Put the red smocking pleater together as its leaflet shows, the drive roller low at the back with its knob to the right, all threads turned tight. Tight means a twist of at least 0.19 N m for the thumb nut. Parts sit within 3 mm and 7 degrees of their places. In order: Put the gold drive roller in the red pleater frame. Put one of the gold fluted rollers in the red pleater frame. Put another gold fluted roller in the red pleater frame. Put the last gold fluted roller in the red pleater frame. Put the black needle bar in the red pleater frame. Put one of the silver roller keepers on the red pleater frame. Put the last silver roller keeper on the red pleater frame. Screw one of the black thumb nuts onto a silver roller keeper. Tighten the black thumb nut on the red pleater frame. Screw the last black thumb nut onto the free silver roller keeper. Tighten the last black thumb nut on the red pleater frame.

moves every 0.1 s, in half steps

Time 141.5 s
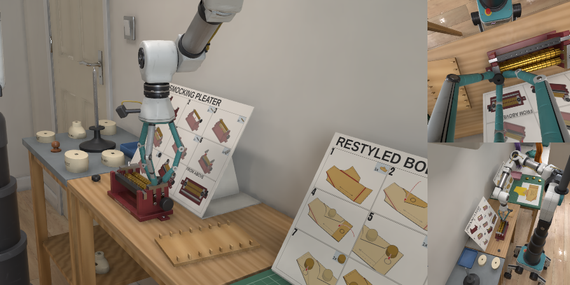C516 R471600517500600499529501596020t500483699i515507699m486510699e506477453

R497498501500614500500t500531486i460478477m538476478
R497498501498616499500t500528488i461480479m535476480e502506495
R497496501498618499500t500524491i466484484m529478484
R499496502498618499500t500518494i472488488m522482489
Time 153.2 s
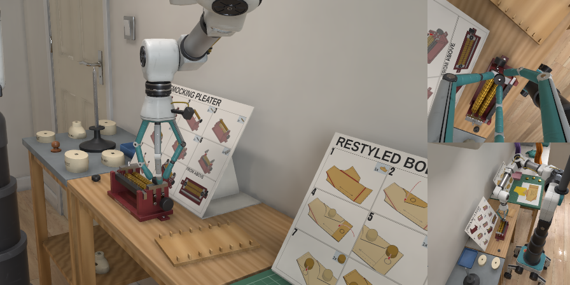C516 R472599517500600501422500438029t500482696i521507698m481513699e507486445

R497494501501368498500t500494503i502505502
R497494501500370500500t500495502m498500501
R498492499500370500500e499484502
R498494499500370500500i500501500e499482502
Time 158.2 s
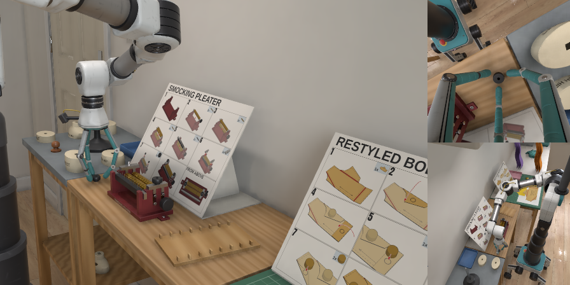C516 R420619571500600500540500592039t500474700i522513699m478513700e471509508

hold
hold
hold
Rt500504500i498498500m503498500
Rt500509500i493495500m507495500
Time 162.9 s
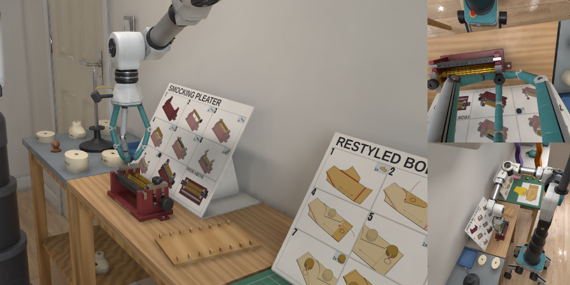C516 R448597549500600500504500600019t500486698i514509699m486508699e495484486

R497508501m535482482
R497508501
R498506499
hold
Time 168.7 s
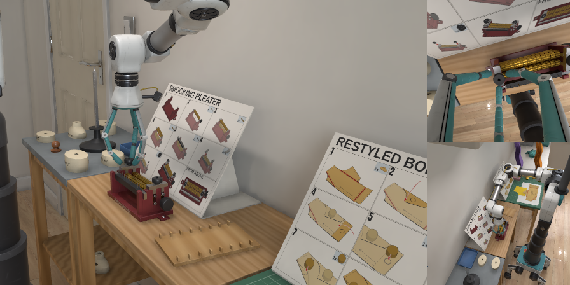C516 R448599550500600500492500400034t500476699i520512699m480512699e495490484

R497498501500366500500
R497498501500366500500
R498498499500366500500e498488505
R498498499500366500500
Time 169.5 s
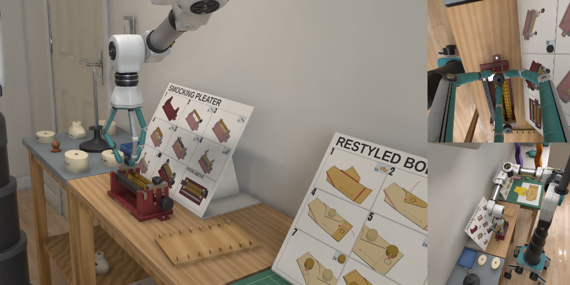C516 R448599550500600500600500502034t500476699i520512699m480512699e495487485

R497498501498366499500
R497498501498368499500
R497498501500368500500e499494502
R497498501500368500500
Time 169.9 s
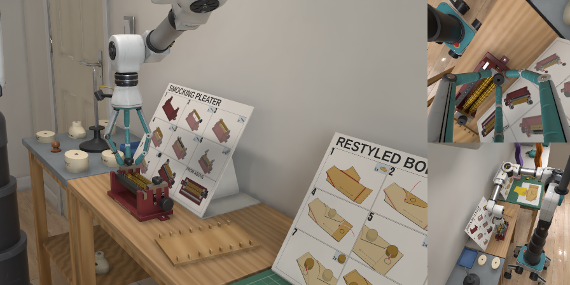C516 R448599550500600500566500575034t500476699i520512699m480512699e495487486

R498498499500366500500
R497500501500366500500
R497500501500374500500
R497500501500412500500
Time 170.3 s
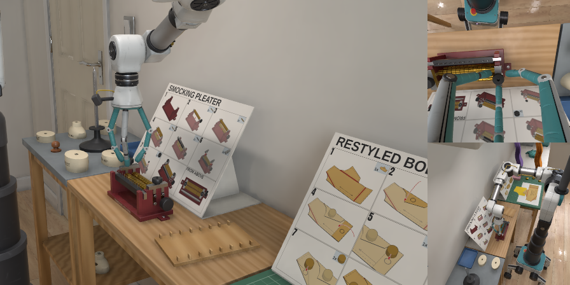C516 R448599550500600500489500599034t500476699i520512699m480512699e495486486

hold
hold
hold
hold
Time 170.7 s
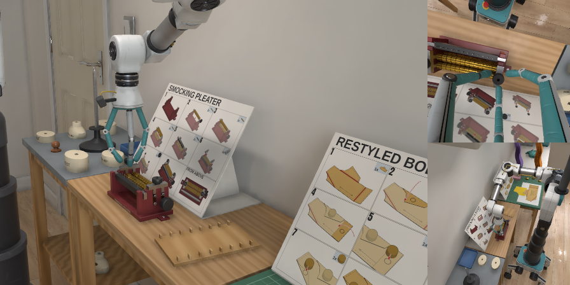C516 R448599550500600500471500596034t500476699i520512699m480512699e495486486

R497498501498504499500t500504500i497498500m504497500
R497498501498510499500
R497498501500518500500t500504500i497498500m504498500
R497498501500528500500t500504500i497498500m504498500
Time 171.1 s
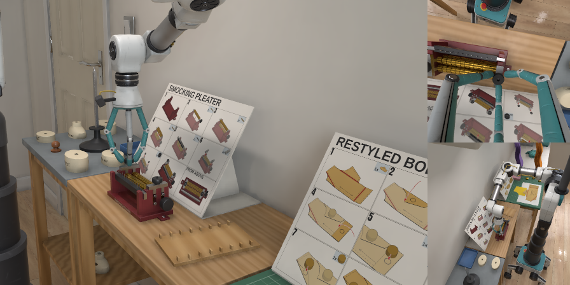C516 R448599550500600500478500598026t500481699i517510699m484509699e495486486

R498498499500550500500t500504500i497498500e500498500
R497498501500572500500t500499500i497498500m500499500
R497498501500598500500t500505498i494497498m507495497
R497500501500616500500t500516494i482490493m519487492
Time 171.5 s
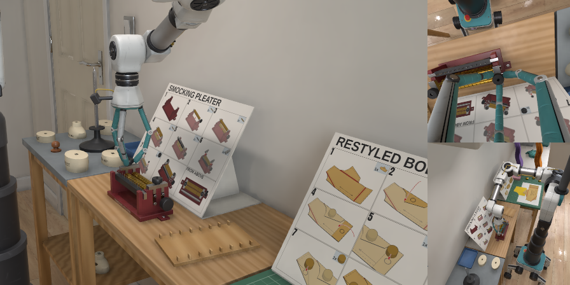C516 R448599550500600500526500597022t500482699i514508699m486510699e495486486

R498500499499628502500t500521492i477488490m524483488
R498498499499632502500m523482489e502504495
R498498499499634502500m522480489
R497498501498634499500t500518494i477488490m521479489
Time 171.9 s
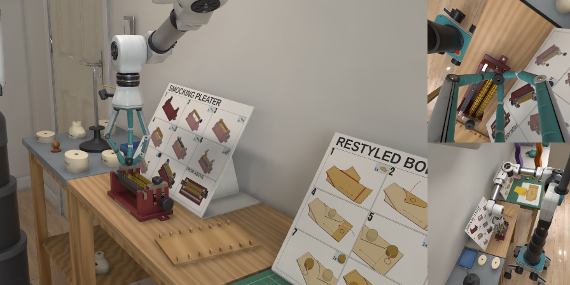C516 R448599550499600500588501547019t500484698i514508698m488511699e495487485

R497498501498634499500t500521492i474486488m524477487
R497498501500632500500t500524491i470485486m527475485
R496498498500632500500t500527490i468483484m530473483
R496498498500634500500e502504496
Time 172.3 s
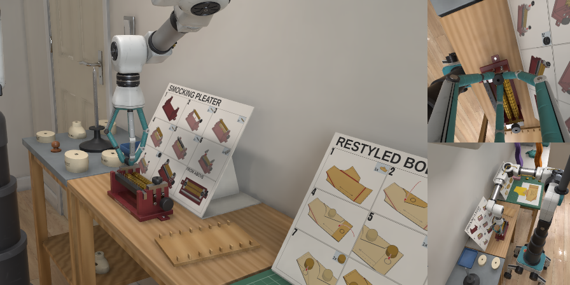C516 R448599550499600501594501467019t500484698i513508698m488511699e495488484

R496498500499634502500t500520493i477488490m522477488
R496498500499634502500t500521493i475487489m523476487
R496498500499634502500t500524491i472485487m527473485
R496498500500634500500t500527489i469482484m530472482e502504496
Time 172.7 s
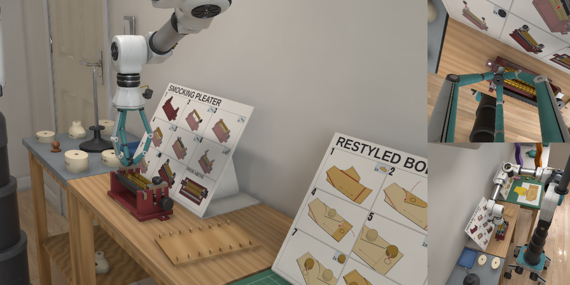C516 R448599550499600501538501408019t500483698i512508698m487510699e496489483

R495498502500634500500
R495496502500632500500i469483485
R495496502499632502500t500527490m530471482
R497498503499634502500
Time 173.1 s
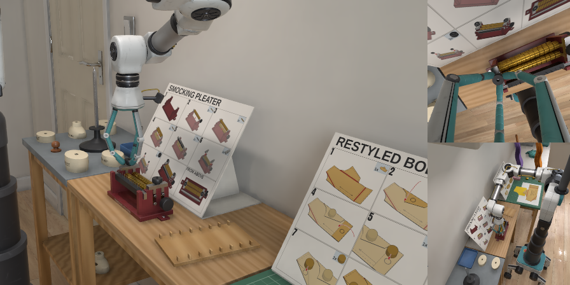C516 R448599549499600501458501409019t500483698i512508698m487510699e496490483

R496498505500634500500e501504498
R496498505500634500500
R496496505500634500500
R498496505499634502500m529471482
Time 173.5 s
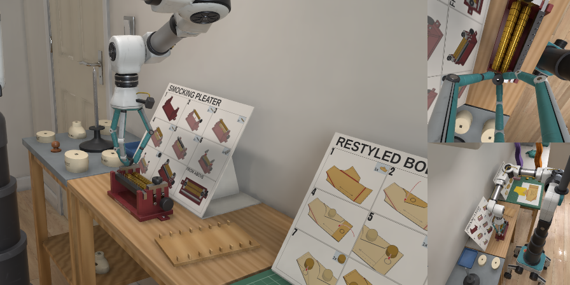C516 R448599549500600501404500470019t500483698i512508698m487509699e496492483

R498496504499634502500
R498498504500634500500e499514497
R500498504498634499500
R500496504498626499500i472482486
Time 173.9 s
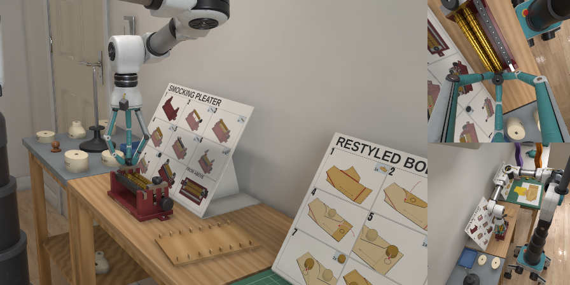C516 R448599549500600500414500551019t500483698i511508698m486508699e496495482

R501496503500586500500
R501498503500544500500
hold
hold
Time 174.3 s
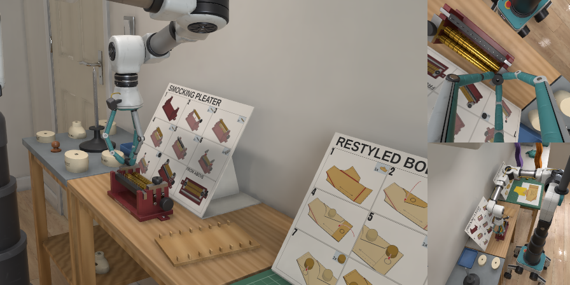C516 R448599550500600500432500573019t500483698i511508698m486509699e496496482

hold
R499498502501494498500t500521493i479486491m525480488
R499498502501488498500t500507498i493495497m508492497
R499498502500480500500t500499500i501500500m499500500
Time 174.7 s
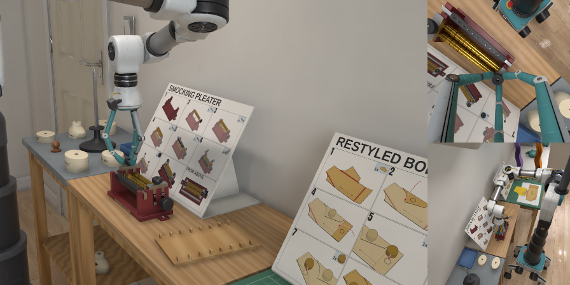C516 R448599550500600500429500570021t500482699i512509698m485509699e496496482

R499498502500470500500t500499500i501500500
R501498503500452500500t500499500i501501500m499501500e501488503
R499498502500430500500t500498500i501501500m499501500
R500498500500402500500t500497500i502500500m497502500
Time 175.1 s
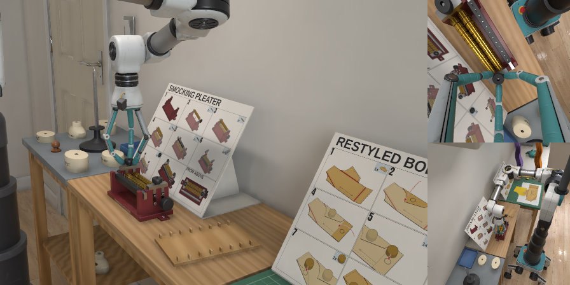C516 R448599550500600500410500543026t500479699i514511699m483510699e496495482

R500498500500382500500t500498500m498501500
R498498499501372498500t500501500
R497498501501368498500i500500499
R497500501501366498500e498488505
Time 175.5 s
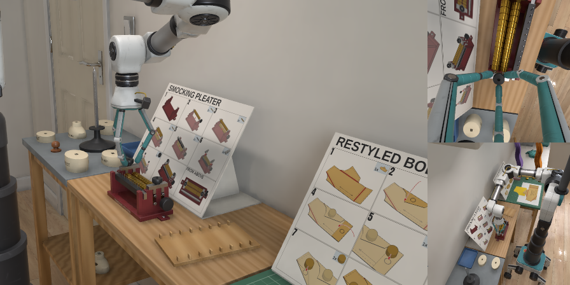C516 R448599550500600501406500465028t500480699i516511698m482511699e496493482

R497500501500366500500
R497498501500366500500
R497498501500366500500t500499500i502500501m499501500
R497498501501366498500
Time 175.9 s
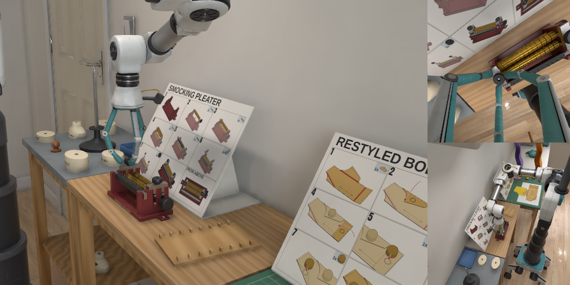C516 R448599550499600500463500407029t500479699i517511698m481511699e496491483

R497498501501366498500t500499500i502500501e501486503
R498498499500366500500t500498500i502501500m499500500
R498498499500368500500i502501500m499500500
R497498501500368500500i502501500m499500500
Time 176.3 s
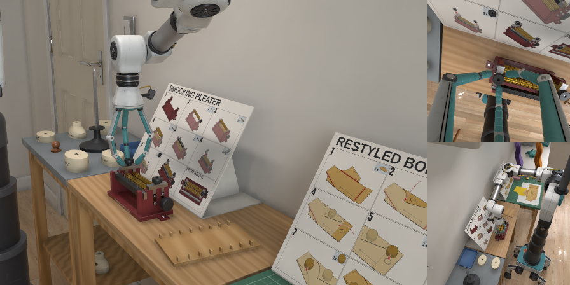C516 R448599550499600500544500410033t500477699i519512699m480512699e496489484

R497498501500366500500t500499501i502500501
R497498501500366500500
R497498501500366500500e498490505
R497500501500366500500
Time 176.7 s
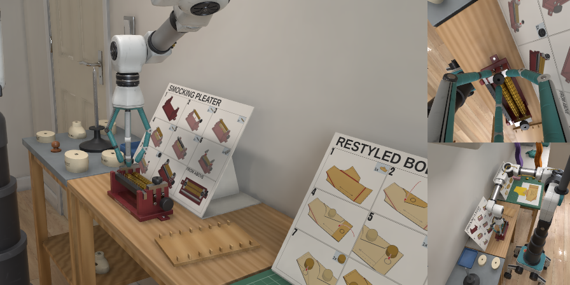C516 R448599550499600500596501472035t500476700i521512700m480512699e495488485

R497498501501366498500
R497498501501366498500
R497498501500368500500
R497498501500368500500
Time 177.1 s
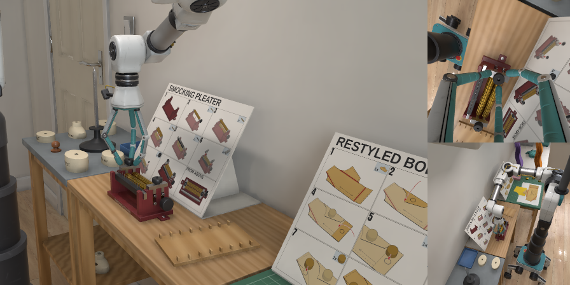C516 R448599550500600500585500552035t500476700i521512700m480512699e495487486

R497498501500366500500
R497498501500366500500
R497498501500366500500e499494502
R497498501500366500500
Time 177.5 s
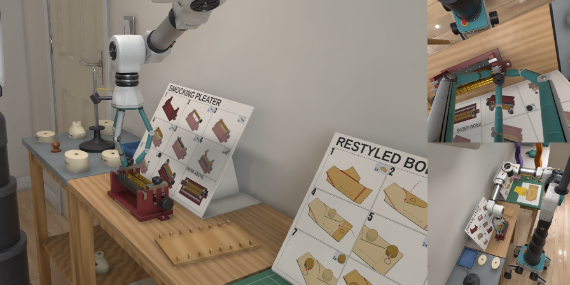C516 R448599550500600500518500598035t500476700i521512700m480512699e495486486

R497498501500374500500
R498500499500414500500
R498500499500458500500
hold
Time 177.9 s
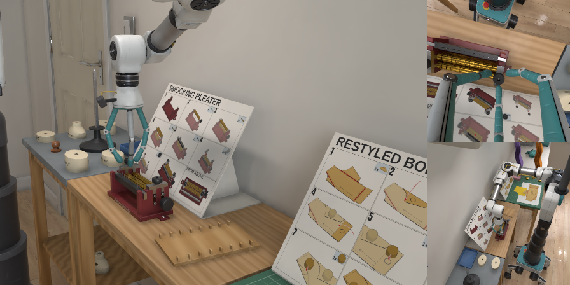C516 R448599550500600500470500595035t500476700i521512700m480512699e495486486

hold
hold
R497498501501504498500t500503500i497499500m502499500
R497498501501510498500t500506500i495497500m504498500
R497498501500518500500m504498500
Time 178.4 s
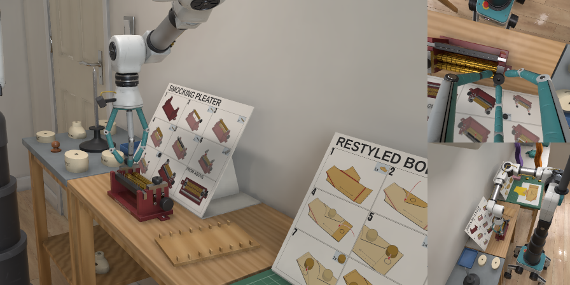C516 R448599550500600501472500596029t500479700i518511700m482511699e495485486

R497498501498528499500t500506500i495497500m504498500
R497498501498550499500m504498500
R497500501500572500500t500509496i488493495m510494496e500500500
R497500503500598500500t500517493i478488490m520487491
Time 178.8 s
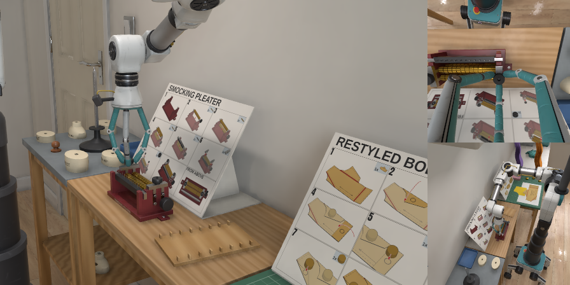C516 R448599550500600500500500600021t500483700i515508700m485510699e495486486

R497498501500616500500t500514495i481491492m516489493
R497498501500628500500t500514495i480491492m516489493
R497498501500632500500t500516495i479490492m518488493
R497498501500634500500t500517494i477489491m520487491e502504496
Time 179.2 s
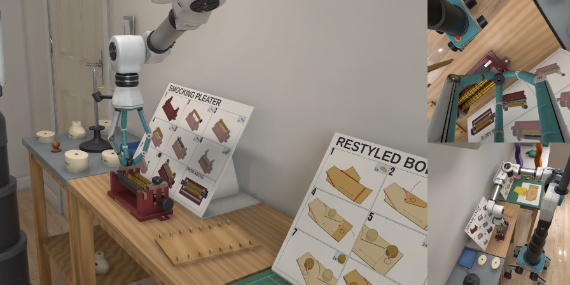C516 R448599550500600500569500573020t500484699i515507699m486509699e495487486

R499498502500634500500t500516495i478490492m519487492
R499498502500634500500t500518494i475488490m521485491
R499498502500634500500t500520493i473487488m524484489
R497498501500634500500t500523491i470485486m527483487
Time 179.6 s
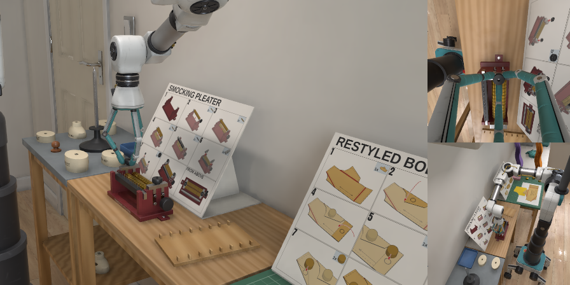C516 R448600550499600500600501498019t500484699i514507699m486508699e495488485

R497498501500634500500e501502498
R497498501500634500500t500522492i471486487
R498498499500634500500i471485486m528482486
R498498499500634500500
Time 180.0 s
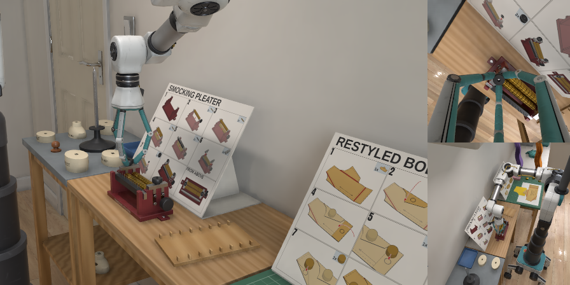C516 R448600550499600500565501424019t500485698i514508699m486508699e495488485

R498498499499634502500
R497498501497634501500t500523491i470485486e502506496
R497496501498634499500
R497496501498632499500i469484486m529482486
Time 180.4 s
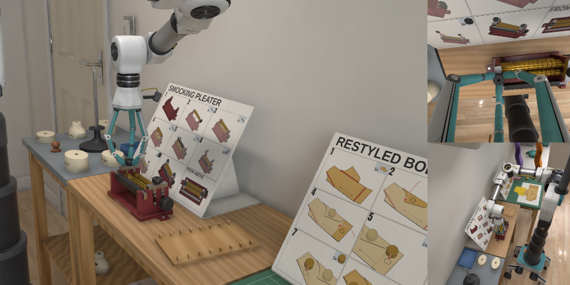C516 R448600550499600500488500401019t500485698i514508699m486508699e496490484

R496498500500632500500i469484485
R496498500500634500500
R496498500500634500500t500520493i472486488m525484488
R496498500500634500500t500517494i476489490m521486490e502504495
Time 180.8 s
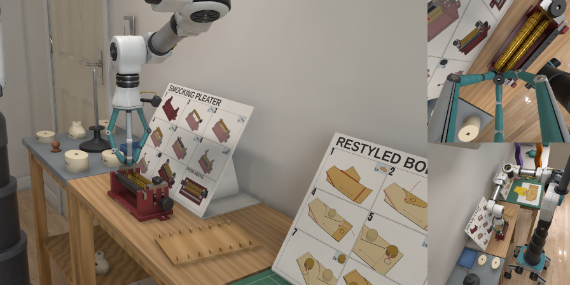C516 R448600550499600501418500442019t500485698i514508699m486509699e496492483

R497496501500634500500t500519493i473487488m524484488
R497496501500634500500t500522492i470485486m528482487
R497498503500634500500t500524491i468484485m530481485
R497498503500634500500t500521492i471486487m527483487
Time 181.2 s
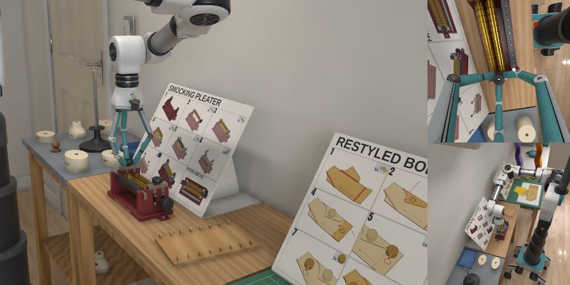C516 R448600550500600501402500522019t500485698i514508699m486508699e496493482

R497498503500626500500t500523491i468484485m529482485
R497498503500588500500
Rt500521492i472486487m526483487
Rt500524491i468484485m530482485
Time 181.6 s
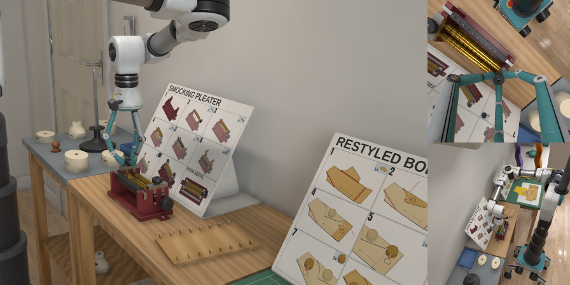C516 R448600550500600501431500572019t500484698i514508699m486508698e496496482

R497496501500502500500
hold
Rt500518494i475488490m523486490
R497498501500494500500t500506498i491496497m508495497e498494504
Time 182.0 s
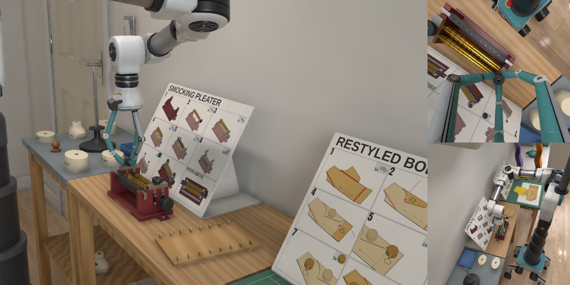C516 R448600549500600501432500573019t500484698i514508699m486509698e496496481

R497498501498490499500t500499500i501500500m499500500
R497498501498482499500t500499500i501501500
R497498501500472500500t500499500i501501500m499501500
R497498501500450500500t500498500i501501500m499501500
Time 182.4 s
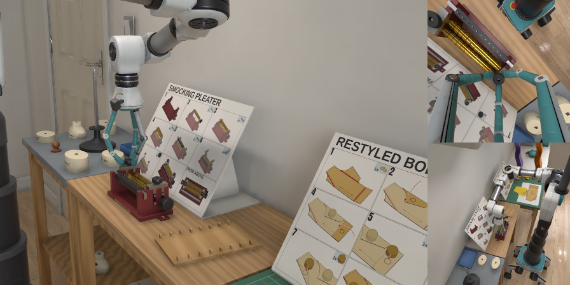C516 R448600550500600500422500563024t500482699i516509699m484509699e496495482

R497498501500428500500t500497500i503501500m497502500
R497500501500402500500t500497500
R497500501501384498500i503501500
R497500501501372498500t500498500i502501500m499501500
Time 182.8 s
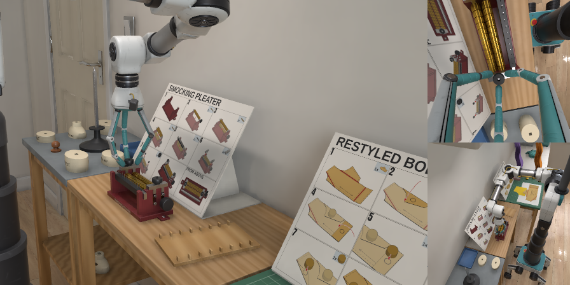C516 R448600550500600501400500506031t500478699i519511699m481511699e496493482

R497498501499368497500m499501500e498482508
R497498501499366497500i501501500
R497498501498366499500
R498498499500366500500t500499500
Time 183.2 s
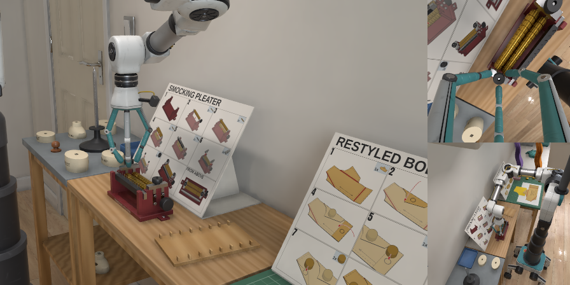C516 R448600550500600500428500430034t500477699i521512699m480512699e495491484

R498498499500366500500t500499501m499500501
R498498499501366498500
R497498501499366497500e497488507
R497498501499368497500
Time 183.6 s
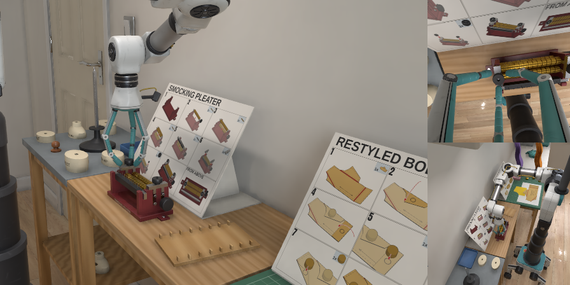C516 R448600550501600501504501400035t500476700i521512699m479512700e495489484

R497498501500368500500
R497500501500366500500
R498498499500366500500
R497498501499366497500e498492505
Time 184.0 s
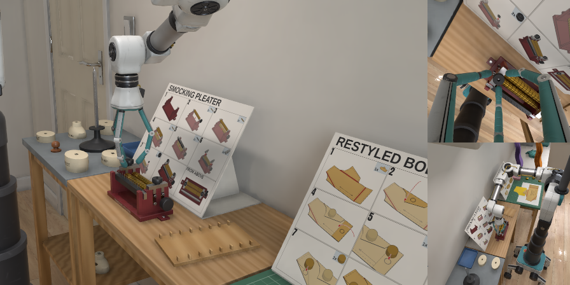C516 R448600550500600501576500435035t500476700i521512699m479512700e495488485

R497498501499366497500
R497498501498366499500
R499498502500366500500
R499498502500366500500
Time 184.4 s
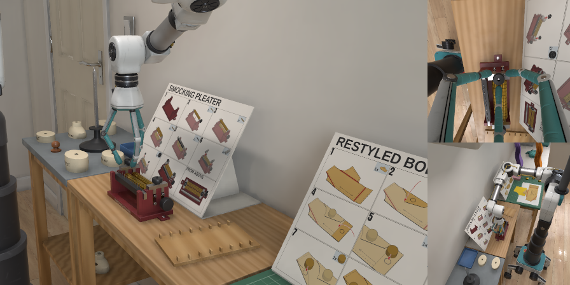C516 R448600550500600501599500514035t500476700i521512699m479512700e495487485

R497498501500366500500e498492504
R497498501498368499500
R497498501498368499500
R497500501500366500500
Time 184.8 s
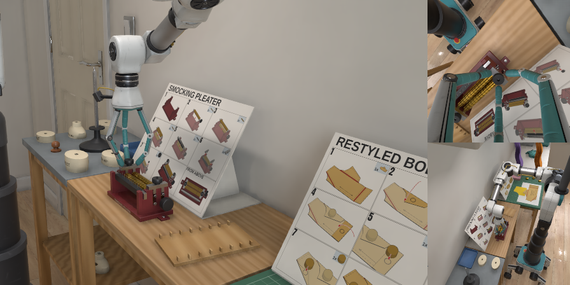C516 R448599550500600500557500582035t500476700i521512699m479512700e495485486

R498498499500366500500
R497498501501366498500
R497498501499374497500
R497500501499412497500
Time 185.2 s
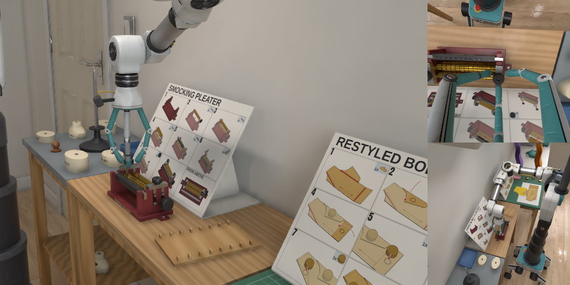C516 R448599550500600501480499598035t500476700i521512699m479512700e495485486

hold
R497498501500488500500
hold
hold
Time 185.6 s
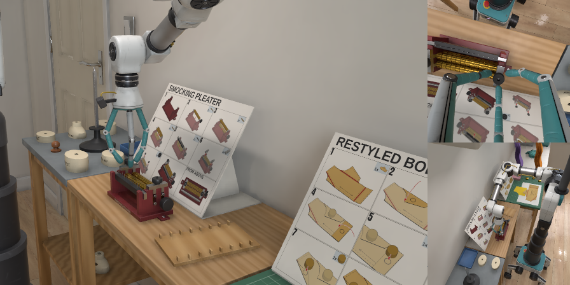C516 R448599550500600501470500595035t500476700i521512699m479512700e495485486

R497498501500504500500t500503500i498499500m503498500
R497498501500510500500t500506500i496498500m505497500
R497500501500520500500t500506500i496498500m505497500e499496502
R498500499500530500500t500506500i496498500m505497500
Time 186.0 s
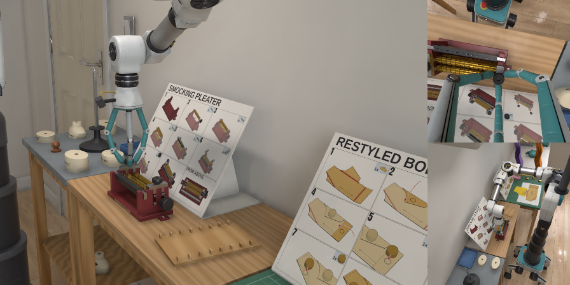C516 R448600550500600500477500597025t500482700i517510699m484509700e495485486

R497498501500548500500t500501500i496498500
R497498501500570500500t500505498i495497498m507496497
R497498501500598500500t500515494i484491493m517489492
R497498501500618500500t500522492i475487489m525484488
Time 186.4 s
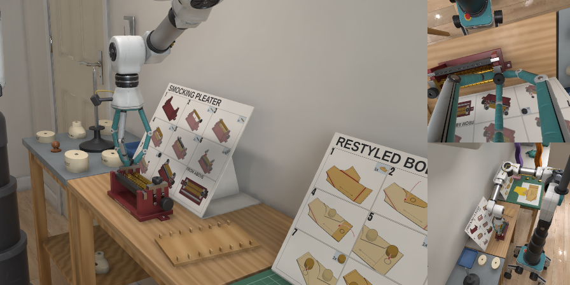C516 R448600550500600500525500597020t500484699i515508699m487509699e494485486

R497498501502628501500
R497498501502632501500t500521492i474487489m525483488e502504496
R497498501502634501500
R497496503500634500500
